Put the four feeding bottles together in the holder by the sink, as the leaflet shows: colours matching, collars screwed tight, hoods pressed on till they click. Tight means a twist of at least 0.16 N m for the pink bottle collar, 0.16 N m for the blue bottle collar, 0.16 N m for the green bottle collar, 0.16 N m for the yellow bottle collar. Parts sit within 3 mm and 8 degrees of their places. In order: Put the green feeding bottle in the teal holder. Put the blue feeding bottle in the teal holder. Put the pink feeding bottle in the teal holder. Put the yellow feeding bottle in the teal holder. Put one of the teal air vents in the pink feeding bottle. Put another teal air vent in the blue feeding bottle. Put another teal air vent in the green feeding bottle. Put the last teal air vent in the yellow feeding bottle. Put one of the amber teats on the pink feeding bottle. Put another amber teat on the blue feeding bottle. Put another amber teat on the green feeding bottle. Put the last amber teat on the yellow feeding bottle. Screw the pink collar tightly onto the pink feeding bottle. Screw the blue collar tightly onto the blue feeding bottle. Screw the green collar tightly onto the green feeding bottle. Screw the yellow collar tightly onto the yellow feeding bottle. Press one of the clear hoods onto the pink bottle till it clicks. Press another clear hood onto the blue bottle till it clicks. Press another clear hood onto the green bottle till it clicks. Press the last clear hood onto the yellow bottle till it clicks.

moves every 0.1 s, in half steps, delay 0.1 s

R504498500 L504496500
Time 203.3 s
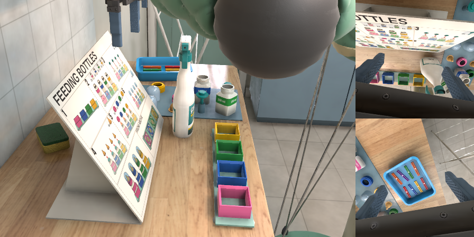C528 R468572594500600500523500597110e574511665 L473557450500600500522500597110e525517335

B498503500
L502498500 B494511500
B488521500
R504492492 B483532501
B478540501
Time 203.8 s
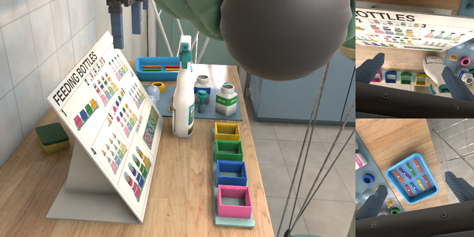C528 R471573586500600499522500597110e576511655 L475557441500600499522500597110e529517325

B474546501
B472550502
B472551502
L500498508 B473549501
B474547501
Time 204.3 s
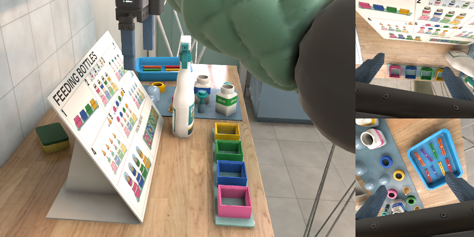C528 R479572554500600500522500598110e584511626 L484557410500600500522500598110e537517297

B479539501
L502496506 B483532501
B488522501
B494510501
hold
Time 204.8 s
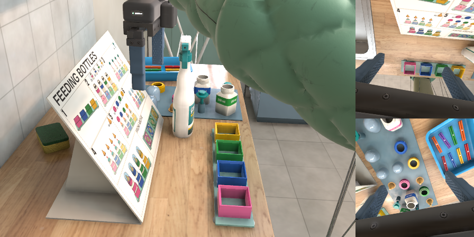C528 R483572537500600500522499598110e588511610 L489557393500600500522500598110e541518282

hold
hold
hold
hold
hold
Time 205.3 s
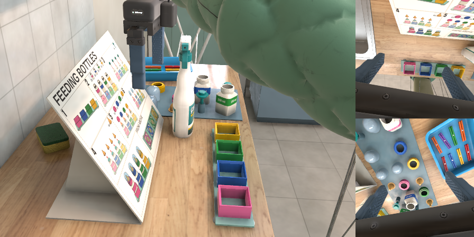C528 R483572539500600500522500598110e588511610 L488557395500600500522500598110e543517280

hold
hold
hold
R510520498500504500460 L500498478
R524540486500508500500 L496496448
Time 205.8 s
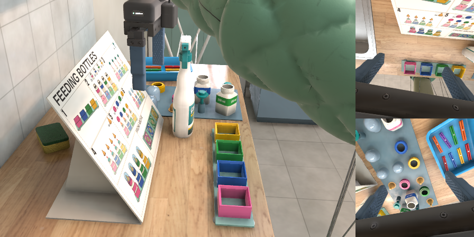C528 R483574538500600500523500597109e588511610 L488557393500600500522500598110e544517279

R548544466500514500500 L494496422
R566534450500520502500 L492496408
R578528440500526500500 L490496396
R582518438500530500500 L488496394
R582510438500530500500 L486498398
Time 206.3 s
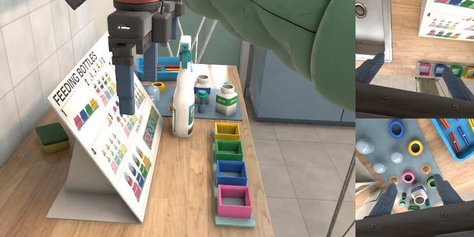C528 R503583523500600501545500590070e592517612 L485557365500600500522500598110e560512266

R586510438498532500500 L484498398
R582506440498532500500e498514496 L488498406e544478472
R584506438498532498500e494514494 L490498412
R586508436498530498500e490518490 L492496426
R582514440500526500500 L496496448
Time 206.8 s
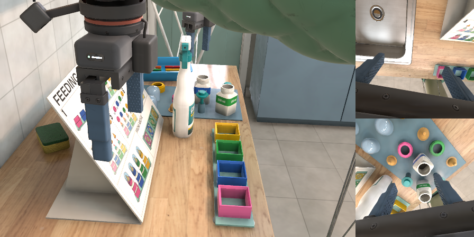C528 R522586508500600500566500575070e594521612 L481558343500600500522500598110e575506257

R580526442500524500500 L498496474
R570536450498518500500
R552544464498512500500
R528542482
R514526492
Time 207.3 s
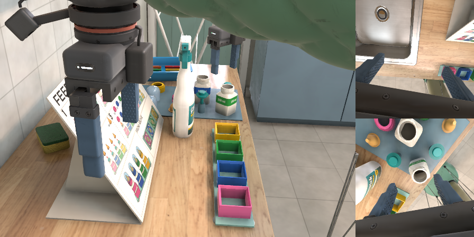C528 R538596496499600500577501564070e593530610 L481558339500600500522500598110e577505256

hold
L504496500
hold
hold
hold
L504494502
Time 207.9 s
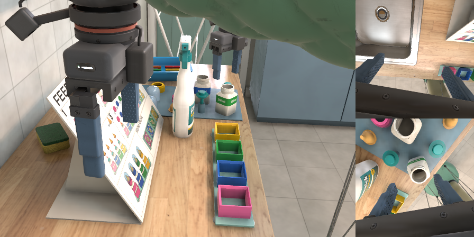C528 R538597496500600500576501564070e593530609 L481558339500600500522500598110e577505256

R504496504 L506492504
hold
hold
hold
R508514502500496500500
R512532502500492500500
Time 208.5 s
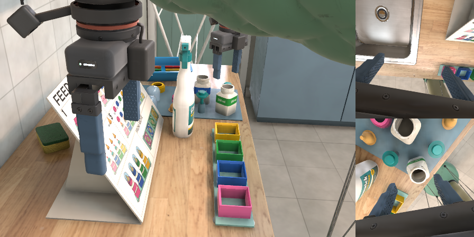C528 R538597496499600500576501565070e593531610 L481557339500600500522500598110e577505256

R514548504500488498500
R512556504500486500500
R508560502
R504554502
R504542500500498500500e490514488
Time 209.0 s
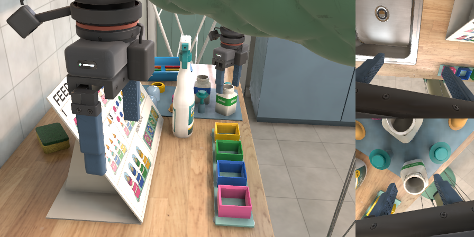C528 R541613496500600500570500571070e595537608 L481557339500600500522500598110e577505256

R502526500e490508490
R502514502500500500500
hold
hold
R502498502500500500473
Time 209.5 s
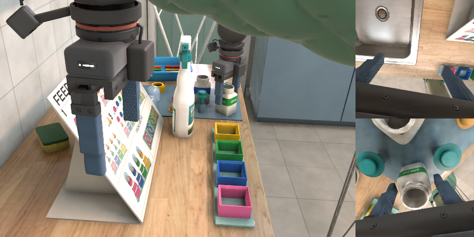C528 R541617496500600500570500572070e595538608 L481557339500600500522500598110e577505256

hold
R502498500
hold
hold
hold
R502472494
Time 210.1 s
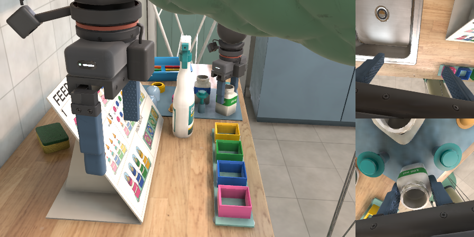C528 R541617496501600500570499572052e595538608 L481557339500600500522500598110e577505256

R500446482
R496438452500490500500
R492444424500480500500
R488458404500472500500
R486470398500466500500
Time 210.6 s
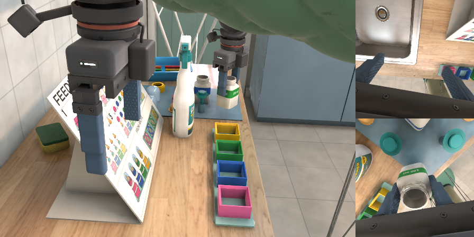C528 R538604481500600500560500580052e580536599 L481557339500600500522500598110e577505256

R488482400500464500500e408502420
R490488402498462500500
R490490406498462500500
R492490402500462502500
R490492400500466502500
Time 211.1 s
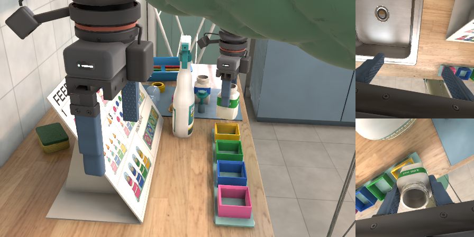C528 R535601456501600500532500595052e559537577 L481557339500600500522500598110e577505256

R488496400500468500500
R490506416498476500500
R494514440498484500500
R500510472
hold
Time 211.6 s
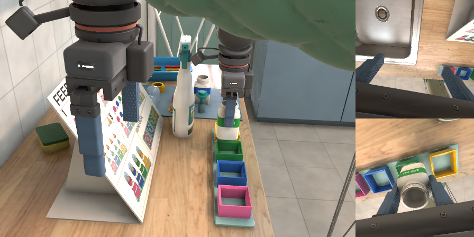C528 R532603434501600500510500599052e548539559 L481557339500600500522500598110e577505256

hold
hold
R502498500
hold
R502498498
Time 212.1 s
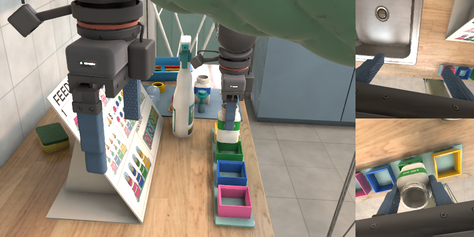C528 R532603435501600500510500599052e548539559 L481557339500600500522500598110e577505256

hold
R502498500
hold
hold
hold
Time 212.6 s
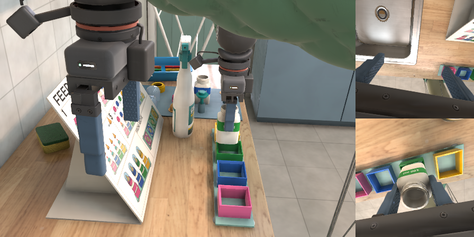C528 R532603434501600500510500599052e547539559 L481557339500600500522500598110e577505256

R510506498500498502500
R516516494500496502500
R514528496
R508538500500498500500
R504536502500498500500
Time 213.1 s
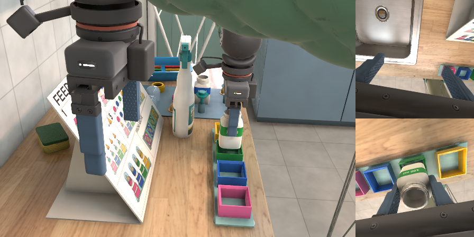C528 R534608433500600500508500600052e548542558 L481557339500600500522500598110e577505256

R502532502
R502522502
R502514502
R504506502
R504502502500500500515
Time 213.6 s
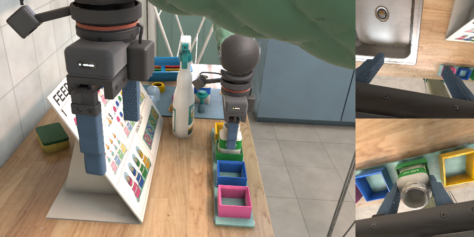C528 R534615433500600500508500600052e549545557 L481557339500600500522500598110e577505256

hold
hold
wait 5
R504496502
R504496504
hold
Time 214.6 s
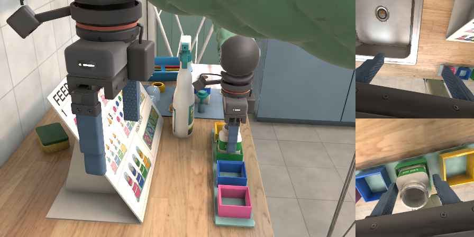C528 R534615433500600500508500600067e549545558 L481557339500600500522500598110e577505256

hold
hold
R502470500
R502440504500500502504
R500418518500508502500
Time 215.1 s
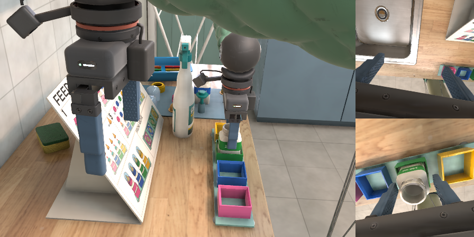C528 R534609434500600500508500600067e548542558 L481557339500600500522500598110e577505256

R498418538500516500500
R498442564500526500500
R502476584500534500500
R506496586500538500500
R510498578500538500500
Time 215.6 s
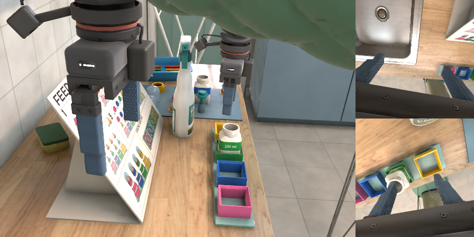C528 R534598452499600500536500593071e556536574 L481557340500600500522500598110e577505256

R510500572500538500500
R512498566500538500500
R512498564500538500500
R512498564500538500500
R512498562500538500500
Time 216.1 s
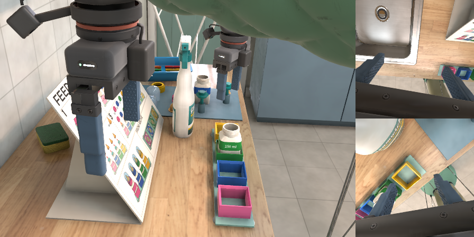C528 R536598468499600500564500577071e570537590 L481557339500600500522500598110e577505256

R512498562500538500500
R508498562500538500500
R506498562500536500500
R504498562500536500500
R500498564500538500500
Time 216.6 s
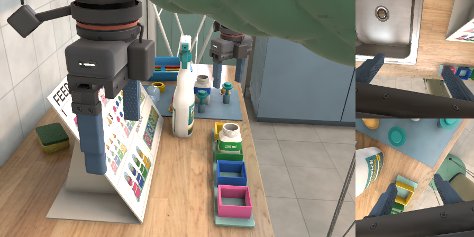C528 R538598486499600500588501547071e584536602 L481557339500600500522500598110e577505256

R494498564500538500500
R488498566500538500500
R480498566500538500500
R472498570500538500500
R464500570500538500500
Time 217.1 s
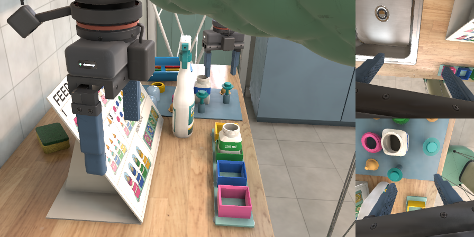C528 R532598504500600500599500514071e597534611 L481557339500600500522500598110e577505256

R456504570500536500500
R458514560500530500500e510494506
R468520546500522500500
R484514526502512502500
hold
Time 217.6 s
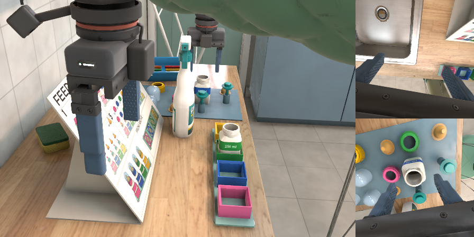C528 R523602516500600500600500493071e602533614 L481557339500600500522500598110e577505256

hold
hold
R502516498498500500500
R502538496498502500500
R502552498
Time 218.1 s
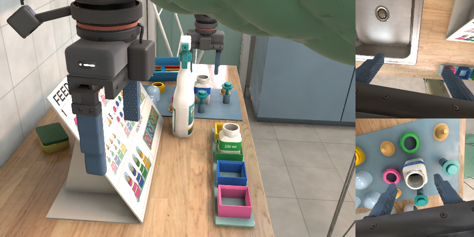C528 R523605515500600500600500492071e602535613 L481557339500600500522500598110e577505256

R504558500500502500500
R502548502
R504534500
R504516502
hold
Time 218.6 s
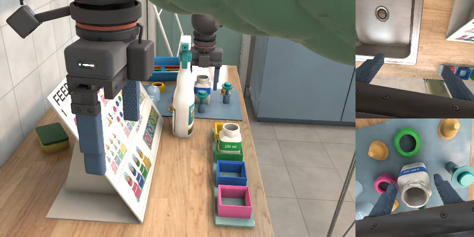C528 R523617515500600500600500491071e602540611 L481557339500600500522500598110e577505256

R502498502
R502498502500500500473
hold
hold
R502498500
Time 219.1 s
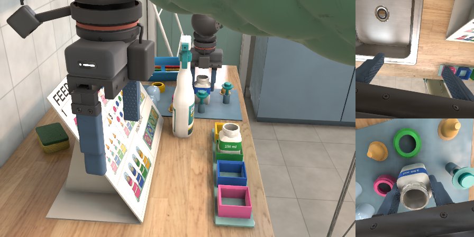C528 R523617515500600500600500491052e602540611 L481557339500600500522500598110e577505256

hold
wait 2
R504472500500500500490
R506442498
R514414492500498500500
R526402484500492500500e488464506
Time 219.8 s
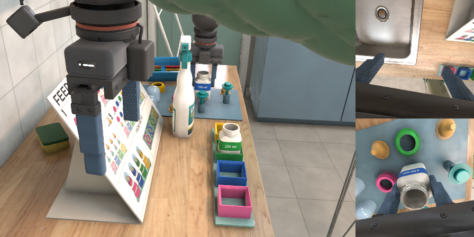C528 R524607514500600500600500492052e602536613 L481557339500600500522500598110e577505256

R540402472500482500500e484462504
R552412458500472500500e480468500
R556430444500466498500
R554444434500464498500
R540464424500462498500
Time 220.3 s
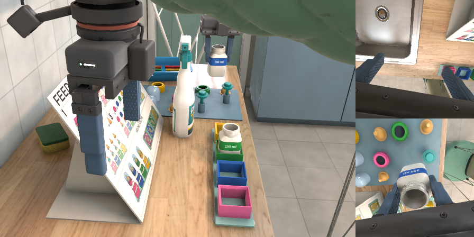C528 R536587503500600500599500514051e597528612 L482557339500600500522500598110e577505256

R524480420498462500500
R510490416498462500500
R500498420500462500500
R494504422500462500500
R490508424500462500500e426508438
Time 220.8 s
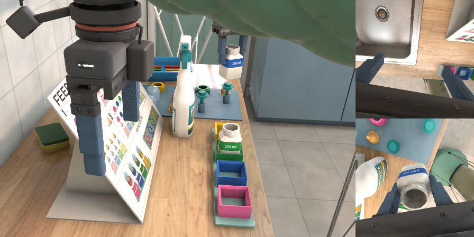C528 R539583481500600500588500548051e578532599 L481557339500600500522500598110e577505256

R488508426498462500500
R486510426498462500500
R486510426500462502500
R486508428500464502500
R488506424498462500500
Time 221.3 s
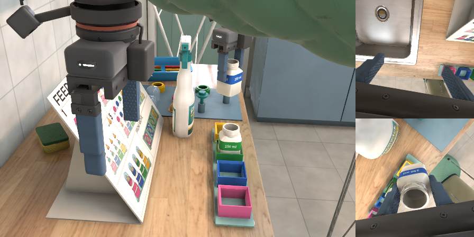C528 R535587461500600500566500575051e562533582 L481557339500600500522500598110e577505256

R490504422498462500500
R492502420500462502500
R494500414500462502500
R498496410500464500500
R502494402500462500500
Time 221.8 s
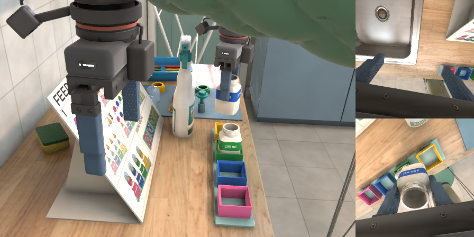C528 R532588439500600500536500593051e547534561 L481557339500600500522500598110e577505256

R504498396498464500500
R506508396498468500500
R508538418500478502500
R508566438500486502500
R504570472
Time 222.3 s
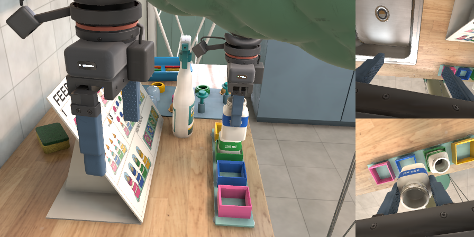C528 R532594413500600501509499600051e538537538 L481557339500600500522500598110e577505256

R502560494
R504534504498500500500
hold
hold
R502496500
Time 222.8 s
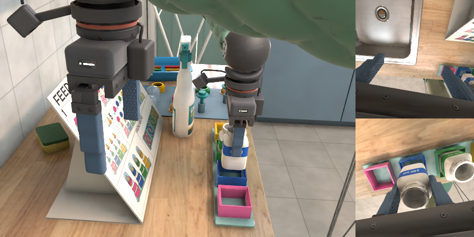C528 R533605411500600500508500600051e539542537 L481557340500600500522500598110e577505256

hold
hold
R500506502
R498518502
R500528502
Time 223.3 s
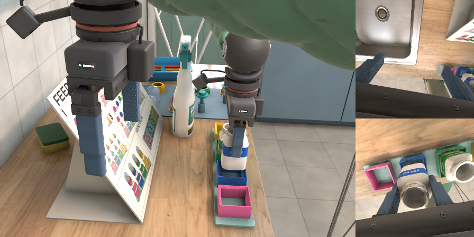C528 R532606410500600500508500600051e539542536 L481557339500600500522500598110e577505256

R504532500
R504530500
R502522500
R502516502
R502510502
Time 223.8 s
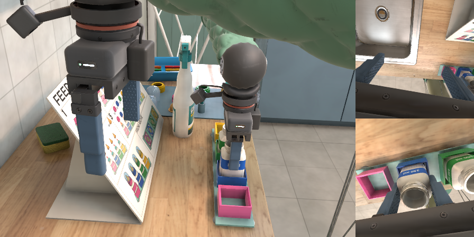C528 R532614410500600500508500600051e540546536 L481557339500600500522500598110e577505256

R502506502
R504502502500500500515
hold
hold
hold
